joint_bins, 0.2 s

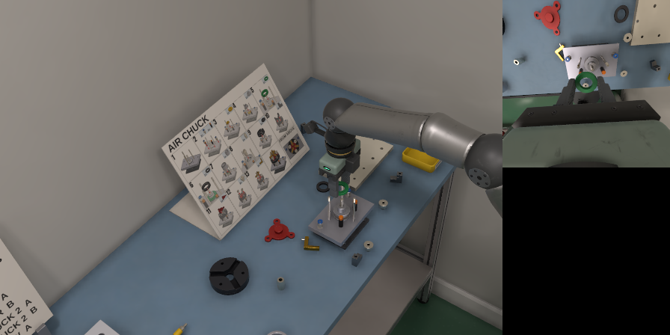R joints -22 36 -10 74 6 71 -9, 619 162 175, 0 0 -100, 36 -93 0, 42. Torso joints 494. Base. Camera -197 790 1256, 64 -31 -70, -51 -85 -9

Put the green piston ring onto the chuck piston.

131 133 128 134 129 115 126 71 128 128 128 128
